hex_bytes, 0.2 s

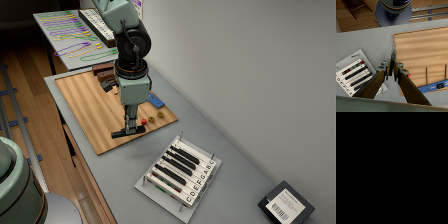R -57 604 545, 0 100 3, -34 -2 94, 12. Base. Camera 732, 9 69 72, 99 -13 0

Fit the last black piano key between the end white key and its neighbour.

6DE5A07AD8137E5B54F48800800800
